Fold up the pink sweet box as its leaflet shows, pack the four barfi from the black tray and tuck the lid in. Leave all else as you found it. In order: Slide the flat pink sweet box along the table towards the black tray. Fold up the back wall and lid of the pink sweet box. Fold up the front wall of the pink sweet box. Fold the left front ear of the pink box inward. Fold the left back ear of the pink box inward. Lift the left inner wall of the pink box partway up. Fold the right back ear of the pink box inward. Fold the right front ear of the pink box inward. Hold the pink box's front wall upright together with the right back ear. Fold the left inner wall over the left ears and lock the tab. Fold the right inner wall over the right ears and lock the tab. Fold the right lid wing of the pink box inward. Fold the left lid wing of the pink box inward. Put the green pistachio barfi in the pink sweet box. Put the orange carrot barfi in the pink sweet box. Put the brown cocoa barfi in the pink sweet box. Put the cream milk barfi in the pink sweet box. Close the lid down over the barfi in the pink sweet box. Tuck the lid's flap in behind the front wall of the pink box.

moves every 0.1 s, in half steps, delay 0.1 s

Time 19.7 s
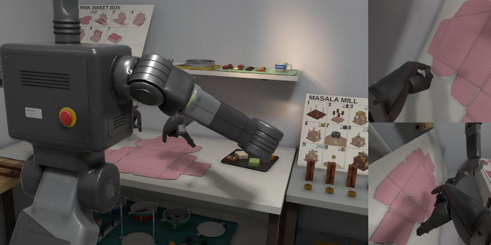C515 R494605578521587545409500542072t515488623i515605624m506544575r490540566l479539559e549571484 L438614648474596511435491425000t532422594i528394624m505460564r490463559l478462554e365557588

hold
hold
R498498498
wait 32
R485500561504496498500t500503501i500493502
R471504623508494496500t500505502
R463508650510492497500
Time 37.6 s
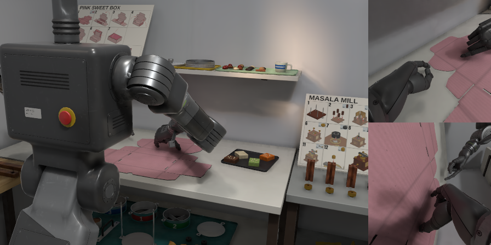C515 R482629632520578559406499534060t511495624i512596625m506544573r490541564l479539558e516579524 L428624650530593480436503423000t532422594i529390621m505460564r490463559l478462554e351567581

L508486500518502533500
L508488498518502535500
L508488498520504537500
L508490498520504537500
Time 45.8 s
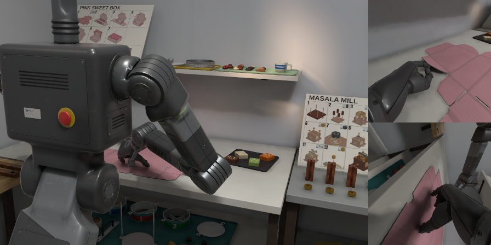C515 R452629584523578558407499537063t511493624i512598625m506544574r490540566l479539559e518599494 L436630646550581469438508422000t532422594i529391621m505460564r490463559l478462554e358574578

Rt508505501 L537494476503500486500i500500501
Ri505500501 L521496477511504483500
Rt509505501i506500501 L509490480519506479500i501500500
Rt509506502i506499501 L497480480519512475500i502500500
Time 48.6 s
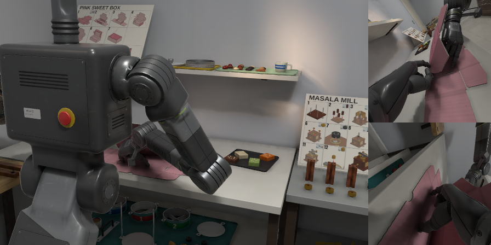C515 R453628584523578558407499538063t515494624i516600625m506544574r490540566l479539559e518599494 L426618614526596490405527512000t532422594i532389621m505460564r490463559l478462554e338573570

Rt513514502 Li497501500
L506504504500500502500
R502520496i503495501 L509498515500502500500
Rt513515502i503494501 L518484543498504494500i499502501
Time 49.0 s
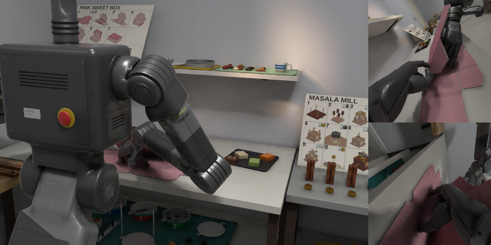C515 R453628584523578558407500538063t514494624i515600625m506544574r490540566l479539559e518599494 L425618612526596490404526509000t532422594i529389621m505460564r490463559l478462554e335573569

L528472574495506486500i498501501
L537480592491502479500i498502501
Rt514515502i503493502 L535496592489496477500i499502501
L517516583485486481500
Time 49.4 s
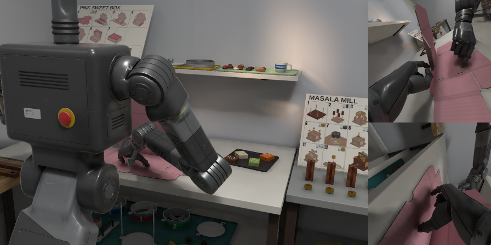C515 R453628584523578558407500538063t514494624i515600625m506544574r490540566l479539559e518599494 L430614624534593486407536511000t532422594i528390621m505460564r490463559l478462554e347574575

L494522576485476489500i501500500
L456508566488472501500
L431490554491472512500
Ri503492502 L442486535495482512500
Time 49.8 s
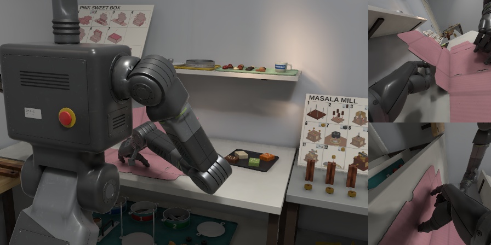C515 R453628584523578558407500537063t514494624i515600625m506544574r490540566l479539559e518599494 L430617639544588482410544494000t532422594i528391622m505460564r490463559l478462554e360573580

Rt514515502 L475492515498492506500
hold
Rt515516502i503493502
hold
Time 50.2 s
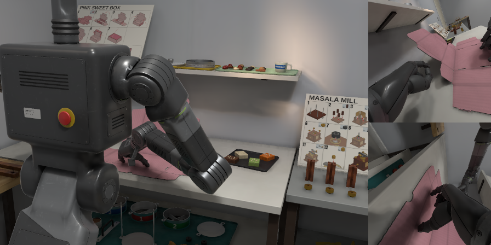C515 R453628584523578558407500537062t514494624i515599625m506544574r490540566l479539559e518599494 L422615644541590483409539486000t532422594i528391622m505460564r490463559l478462554e357571580

hold
Rt515515502
L502502500
hold
Rt515514502
hold
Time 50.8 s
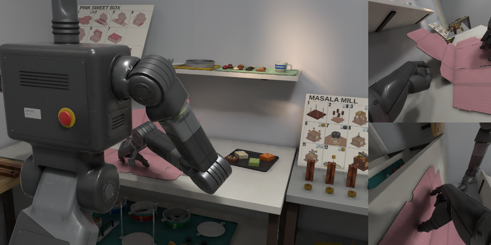C515 R453628584523578558407500537062t514494624i515599625m506544574r490540566l479539559e518599494 L422616644541590484409539486000t532422594i528391622m505460564r490463559l478462554e357571580

Ri503492502
hold
R502512496t515507502i503499501 L482492499508498506500e464494494
R504494496t515504501i503502500 L450478493517494517500
R508480500494500504500t515502500i503503499 L427470482525490523500
R514472505490500505500i501505499 L428468470525490523500
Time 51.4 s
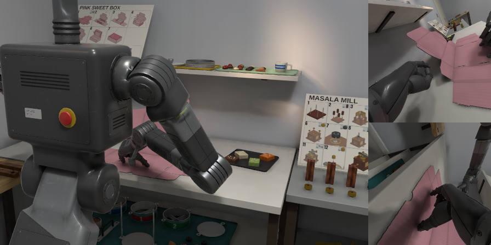C515 R453628584523578558407500537061t517496625i517599626m506544574r490540566l479539559e518599495 L418614644536593489407535486000t532422594i528391622m505460564r490463559l478462554e349570579

R527472512481502509500t506499499i498505498 L442476455517492523500
R541474518471502512500t492493499i497504499 L461484444507494520500
R551478525465502514500t487492498 L474492428499496518500
R553480527463502514500t488493499 L481498413495496516500
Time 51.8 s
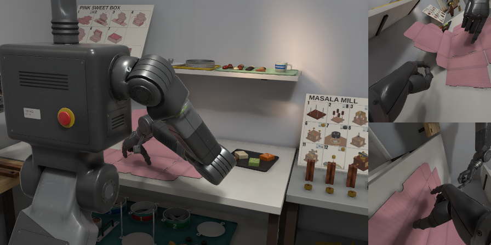C515 R457623586519586547407500538065t528495625i516604624m506544574r490540566l479539559e522593500 L404610637521598503404521484000t532422594i528391622m505460564r490463559l478462554e329565570

R548488529463502514500 L484502397493496516500
R543496526465500514500 L488502385491496516500
R539508526465500514500t499500500 L495502384491498514500e452458465
R537518526465500514500 L502504388489498513500e463462474
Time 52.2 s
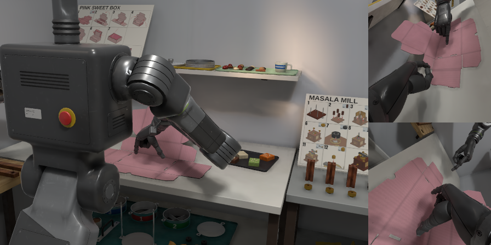C515 R467621591510597523408501539072t516488623i515605624m506544574r490540566l479539559e526586509 L400610617509600499402509480000t532422594i528391622m505460564r490463559l478462554e316558562

R529524524471500510500 L512504399489498511500
R519528513484500507500 L519506411491500510500
R510526505494500504500 L526508421492500508500
R504528498 L534508426492500508500
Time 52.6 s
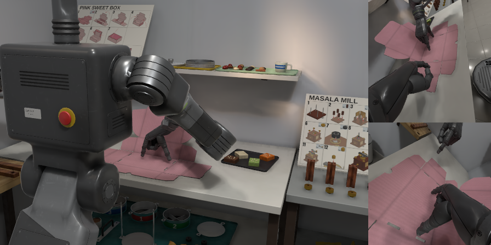C515 R472626596503600504408501538072t515488623i515605624m506544574r490540566l479539559e523582516 L401612596501600493402500479000t532422594i528391622m505460564r490463559l478462554e311553558

R500522498 L544510424494500508500
R500518498 L552512425494500506500
R502520498 L560516427494500506500
R502520498t500502501 L568518432492500506500
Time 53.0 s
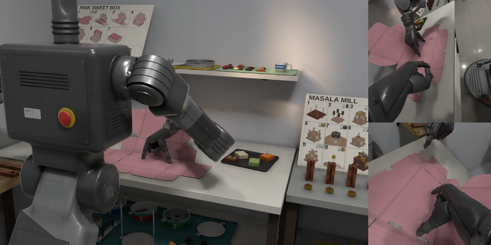C515 R472628596501600504408499538073t515486622i515605624m506544574r490540566l479539559e522583516 L409614581496599489403494479000t532422594i528391622m505460564r490463559l478462554e314558559

Ri500501500 L576520434494502506500
Rt500503501 L584522437494500504500
Rt500504501 L592522439494500502500
L597524443494500502500
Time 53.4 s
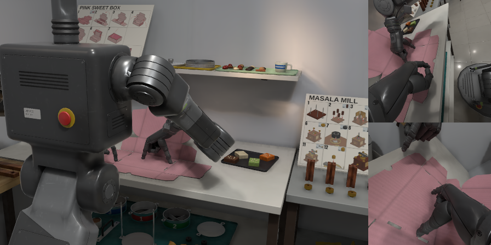C515 R472629596501600504408499538074t515486622i515605624m506544574r490540566l479539559e522583516 L424618566493598484403490479000t532422594i528391622m505460564r490463559l478462554e326571564

Ri501502499 L580518458496500502500
Rt500505502 L543508480
hold
Rt500506502
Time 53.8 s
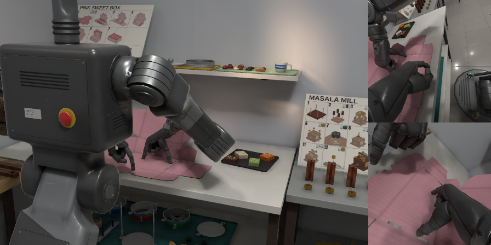C515 R472629596501600504408499538073t515486622i515605624m506544574r490540566l479539559e522583516 L439622557492598481403488480000t532422594i528391622m505460564r490463559l478462554e342582566

hold
hold
Rt500507502i500503499
hold
Ri500503499 L500500504
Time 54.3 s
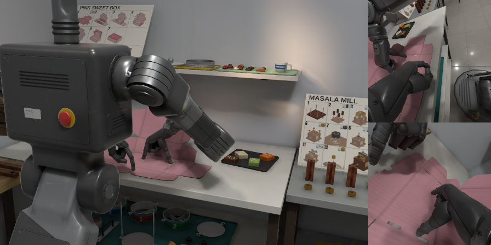C515 R472629596501600504408499538073t515486622i515605624m506544574r490540566l479539559e522583516 L439622558492598481403488479000t532422594i528391622m505460564r490463559l478462554e342582566

Rt500507502
hold
hold
Rt500507502 L498522500498502500500
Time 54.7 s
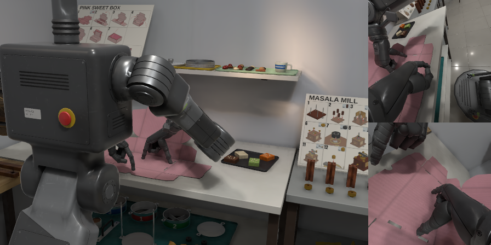C515 R473629596502600504408500538073t515487623i515607623m506544574r490540566l479539559e522583516 L439622558492598481403488479000t532422594i528391622m505460564r490463559l478462554e342582566

L496542498498504500500
Ri501500500 L496542500
L500524506
L502510508
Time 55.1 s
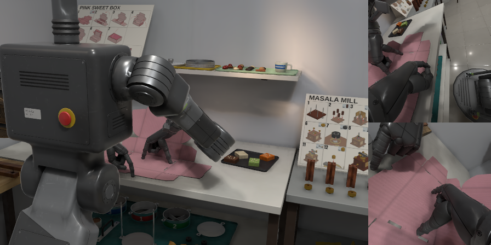C515 R473629596502600504408500538073t515487623i515607623m506544574r490540566l479539559e522583516 L438628558492598481402488481000t532422594i529391622m505460564r490463559l478462554e341583564

L504506508502500500500i500499500
L503506512504500500500
Rt500508502 L505506514506500500500
Ri500499501 L501506510514498497500i498500500
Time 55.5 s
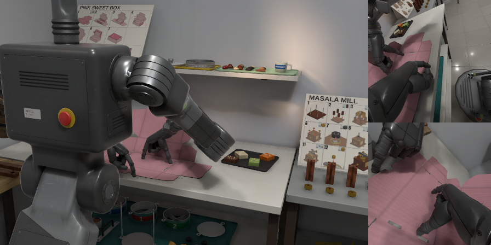C515 R473629596501600504408500538073t515487623i515607623m506544574r490540566l479539559e522583516 L439629559494598483402490482000t532422594i530389621m505460564r490463559l478462554e340583564

Rt500507501 L500508502524498493500i497500500
Rt500506501 L498510500533498490500
Rt500505501 L498512500537498486500i496499499
L498512502537498486500i495499499
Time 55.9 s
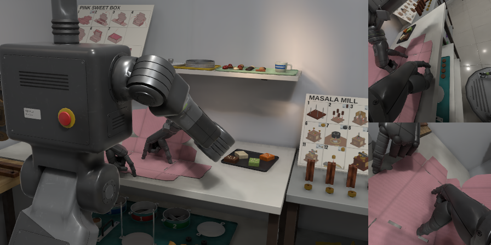C515 R473629596502600504408500538073t515487622i515606623m506544574r490540566l479539559e522583516 L439630559501600500402501481000t532422594i531390621m505460564r490463559l478462554e338585560

Ri501499501 L498512504535498486500
L498510504537498486500i495500500
L498512506537498486500i495501500
Ri501498501 L500510506535496488500i494501501
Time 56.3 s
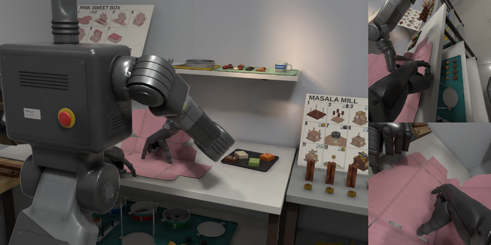C515 R473629596502600504408500538073t515487622i515607623m506544574r490540566l479539559e522583516 L439632559512596524403516483000t532422594i530390621m505460564r490463559l478462554e332588552

L500508508531496490500
L499506510520496493500
Ri501497501 L499504512512496497500i495500500
Ri502497501 L501498514510496497500
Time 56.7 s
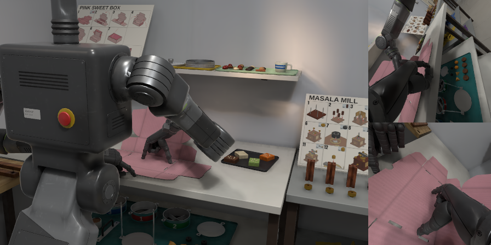C515 R473629596502600504408500539073t514488623i515607623m506544574r490540566l479539559e522583516 L440633559519590540404526487000t532422594i529390621m505460564r490463559l478462554e329591543

Rt501504500 L503494514514496495500
Ri502496502 L503486512514496495500
Rt502504501 L503482510512496497500i495499500
Ri503495502 L503476512
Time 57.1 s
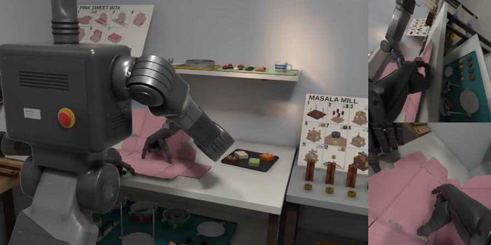C515 R473629596502600504408501539073t514488622i514607623m506544574r490540566l479539559e522583516 L440631560521585548405530489000t532422594i529393622m505460564r490463559l478462554e328592539

L503474514i495498500e501494512
L507468520500498498500i495496499e505492522
Ri503495502 L510466529496496500500e510492531
L514464539488496503500e521488551
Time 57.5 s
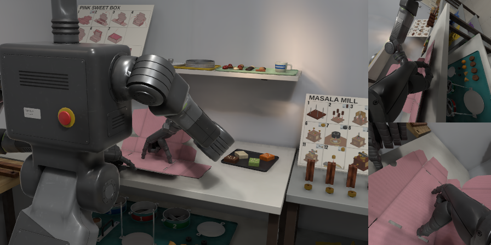C515 R472629596502600504408500539073t514487622i514606623m506544574r490540566l479539559e522583516 L440627562522585549405530490000t532422594i529393623m505460564r490463559l478462554e328591541

Rt503505501i504495502 L519462547477496509500i495495498e532480572
Ri504494502 L521464553469496514500i496495498e541474582
Ri504493502 L525468554465496514500
Ri504492502 L527478560465498514500i497496498
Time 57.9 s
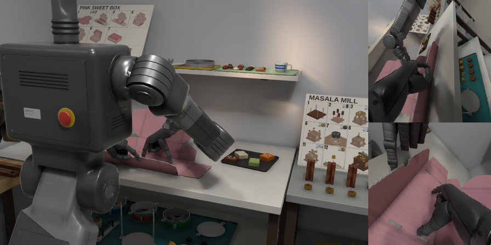C515 R473628596502600504408500539073t515487622i515607623m506544574r490540566l479539559e522583516 L443620569515593535403521485000t532422594i527390622m505460564r490463559l478462554e334587554

Ri503490503 L528486566465498514500i498496498
Ri503488504 L528496566469496514500
Ri503486504 L525506559473496513500i498497499
Ri503485504 L518508543481498509500
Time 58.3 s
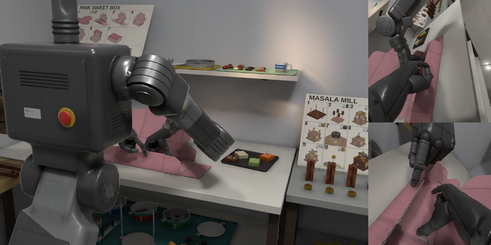C515 R472628596502600504408500539073t515487622i515606623m506544574r490540566l479539559e522583516 L448619580506599513402508481000t532422594i527389621m505460564r490463559l478462554e343581567

Ri503485504 L511506527490498503500i498498499
Li499499500
L502498504
L496492494504498500500
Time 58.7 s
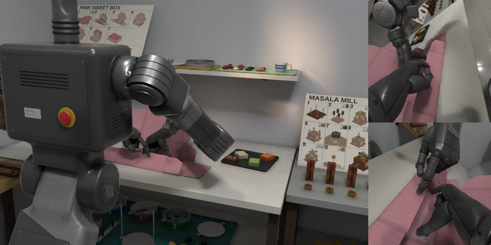C515 R472628597501600504408499539072t516487622i516605624m506544574r490540566l479539559e522583516 L450620584503600506402505481000t532422594i528389621m505460564r490463559l478462554e347580571

L491488477508498498500
L479490453512498497500
Rt501505501 L464496434512498495500i499499500
Ri502487503 L444504435507496490500
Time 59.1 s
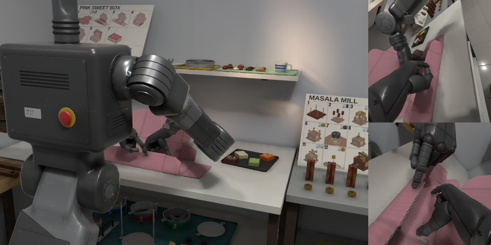C515 R472628597501600504408499539072t516487622i516604624m506544574r490540566l479539559e522583516 L447619578505599513402508481000t532422594i527388621m505460564r490463559l478462554e344580568

L425510448501492484500i500502500
L407512477497486480500i501502500
L396512502493484480500i502502500
Rt501505501 L393510522495486484500
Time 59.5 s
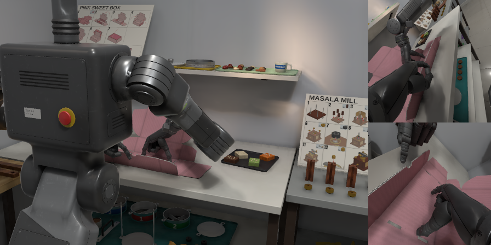C515 R472628597501600504408499539072t515487622i516604624m506544574r490540566l479539559e522583516 L431620570516598514405519474000t532422594i528389621m505460564r490463559l478462554e325578556

Ri502487503 L396508532499488488500
Rt501505501 L398506540502488492500
L404504541504490494500
L436502528
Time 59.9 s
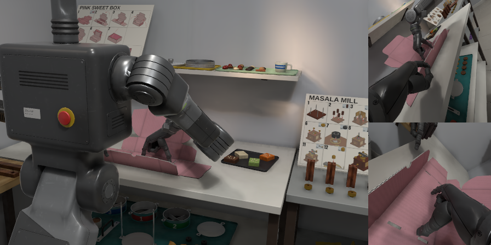C515 R472628597501600504408499539072t515487622i515604624m506544574r490540566l479539559e522583516 L409622576523596515410527466000t532422594i529390621m505460564r490463559l478462554e306558547

L477502511
hold
Rt501505501
hold
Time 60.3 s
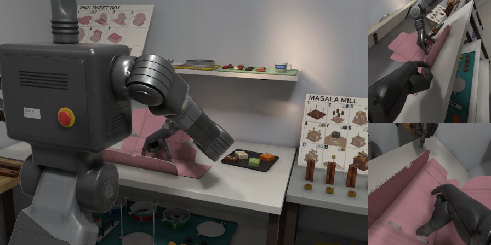C515 R472628596501600504408499539071t515487622i515604624m506544574r490540566l479539559e522583516 L403622579523596517411528465000t532422594i529390621m505460564r490463559l478462554e303550545

L502498500
hold
hold
hold
hold
hold
hold
hold
hold
hold
hold
hold
hold
hold
hold
hold
hold
hold
hold
hold
hold
hold
hold
Ri503488503
hold
hold
Rt500505501
hold
hold
hold
hold
hold
hold
hold
hold
hold
hold
hold
hold
hold
hold
hold
hold
hold
hold
Rt501505501
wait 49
R506522492 L504500500 B500501499
R508522494 L508500500 B499503498
R514522495 L512500501500498500500 B497507496
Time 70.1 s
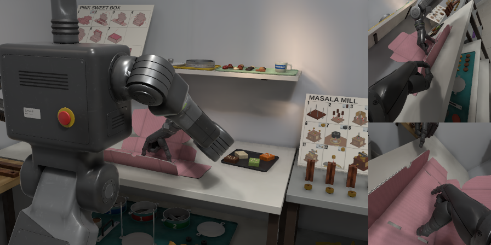C515 R472628596501600504408499539071t515488622i515604624m506544574r490540566l479539559e522583516 L403622579523596517411528465000t532422594i529390621m505460564r490463559l478462554e303550545

R516522497496496498500t500504501 L514498499500496500500 B496510494
R518522497 L516498497 B495512493
R518522497498496498500 L518500499500498500500 B495513492
R520522497498496496500i502488503 L520500499500496500500 B495513492
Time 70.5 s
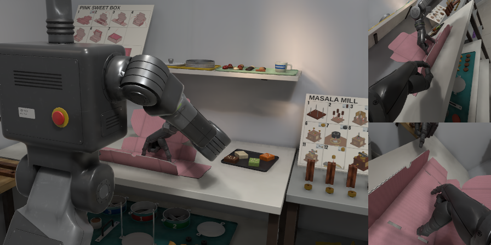C515 R472628596501600504408499539071t515488622i516603624m506544574r490540566l479539559e518582515 L403622579523596517411528465000t532422594i529390621m505460564r490463559l478462554e300553547

R520522497496494496500 L520498499 B496512492
R520522497 L518498497 B496511493
R518522497496496496500 L516498499500498500500 B496509494
R514522497t501504501 L512498499 B497507496
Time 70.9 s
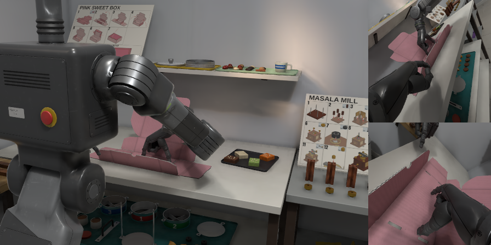C515 R472628596501600504408499539070t515488622i515603624m506544574r490540566l479539559e514581514 L403622579523596516411528465000t532422594i529390621m505460564r490463559l478462554e298557550

hold
Rt502503500 L506500500
hold
hold
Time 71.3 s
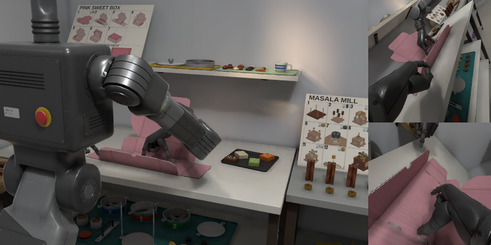C515 R472628596501600504408499539070t515488622i515602625m506544574r490540566l479539559e512581513 L403622579524596517411528465000t532422594i529390621m505460564r490463559l478462554e297559551

hold
R502500500500500500500
hold
hold
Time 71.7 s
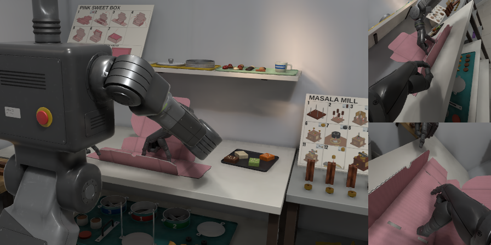C515 R472628596500600504408499539068t516490622i516600625m506544574r490540566l479539559e512581514 L403622579524596517411528465000t532422594i529390621m505460564r490463559l478462554e297559551

R502504498t499498501i500495501
Rt499497501i499496501
L502498498
Ri499497500
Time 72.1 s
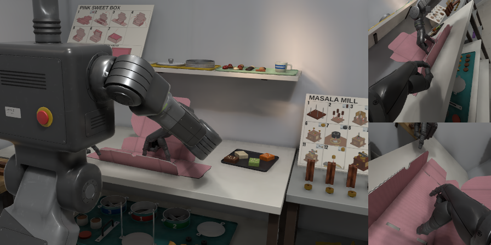C515 R472628597500600505408498539066t516489623i517595627m506544574r490540566l479539559e512581514 L404622579523596516411528465000t532422594i529390621m505460564r490463559l478462554e297559551

Ri499498500
Ri499499500
hold
Ri499499500
Rt500499500i499500500
hold
Ri499500500
hold
Ri499501499
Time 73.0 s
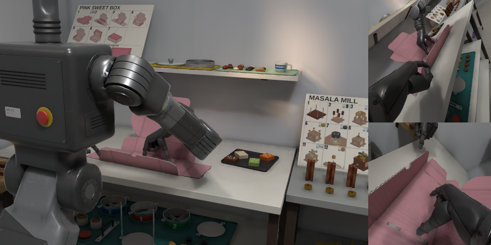C515 R472628597500600504408498538067t515488623i516596626m506544574r490540566l479539559e512581514 L404622579523596516411528465000t532422594i529390621m505460564r490463559l478462554e297559551

Ri498501499
Ri498502499
hold
R504508498i499500500
R504516494498500496500i500499500
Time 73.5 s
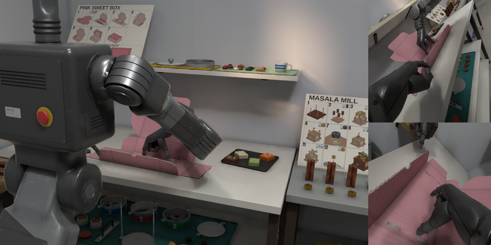C515 R472628597500600504408498538068t515488623i514598625m506544574r490540566l479539559e512581514 L404622579523596516411528465000t532422594i529390621m505460564r490463559l478462554e297559551

R504520492
Ri501498501
R504520494496500496500i501497501
Ri502496502
Rt501500500i503495501
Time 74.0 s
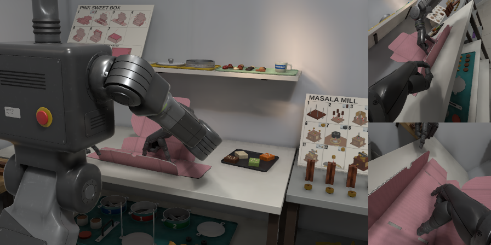C515 R472628596500600505408498538068t514488623i513599625m506544574r490540566l479539559e512581513 L404622579524596517411528465000t532422594i529390621m505460564r490463559l478462554e297559551

Ri503495501
Ri503495501
Ri503495502
Rt501500500i504494502
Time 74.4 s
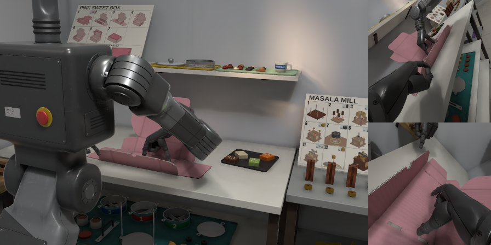C515 R472628596500600505408498538068t515488623i514599625m506544574r490540566l479539559e512581513 L404622579524596517411528465000t532422594i529390621m505460564r490463559l478462554e297559551

hold
R502520494
L502500502
L495510514494504500500
Rt501501500 L486520529486508497500
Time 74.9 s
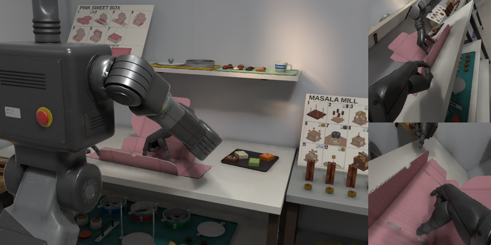C515 R472628597500600505408498539069t515488623i515598626m506544574r490540566l479539559e512581513 L404623579524596516411528465000t532422594i529390621m505460564r490463559l478462554e297559551

L490516543482508493500
Ri504495502 L501504548484506491500
Rt501502500 L511496545488504491500
Rt501503500i504495501 L514492537490504491500
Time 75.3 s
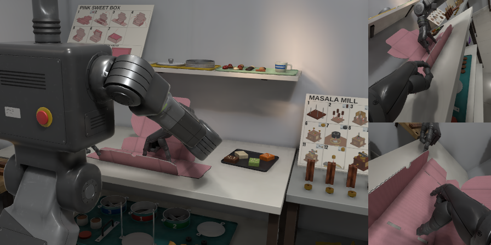C515 R472628597499600505408498539068t516488623i515598626m506544574r490540566l479539559e512581513 L402625587529596505410529467000t532422594i529390621m505460564r490463559l478462554e299554557

Rt500504501i503496501 L516490533492504494500
Ri503497501 L516490533494504496500
Ri503497501 L520492527494508498500i499499500e522490531
L523494523494514498500e523504525
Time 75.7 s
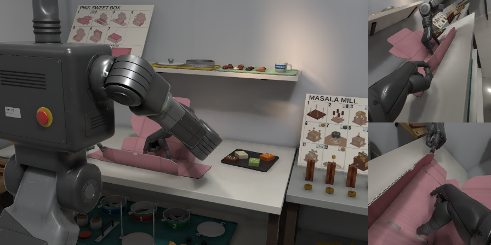C515 R472628597500600505408498539068t516489623i516599626m506544574r490540566l479539559e512581513 L405624593532595499410530468000t532422594i529391622m505460564r490463559l478462554e303550564

L525494521494516498500e519520515
Ri503498500 L523494517494516498500
L529496520492518498500i500497499
L539498524490526499500
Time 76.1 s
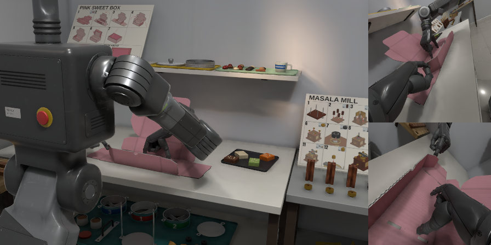C515 R472628597500600504408498539068t516489623i516600625m506544574r490540566l479539559e512581513 L410623597533594492408530477000t532422594i528392622m505460564r490463559l478462554e307553568

L547498523492532502500
Ri502496501 L549498517498536506500
Rt499503500i502495502 L550500509504534508500
Ri502494502 L546500503507532512500i501498499
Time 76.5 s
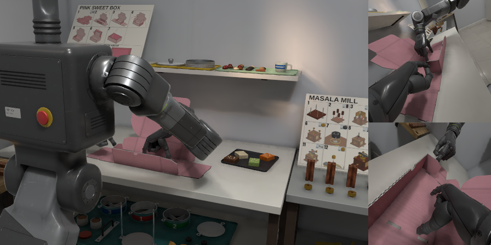C515 R472628597500600504408498539068t516489623i516600625m506544574r490540566l479539559e512581513 L418623601528594481404528497000t532422594i528390622m505460564r490463559l478462554e318560574

Ri502493502 L542502496509532515500
L539502490509536515500
Ri502492502 L531504484509534517500e556490531
L525500479509530521500
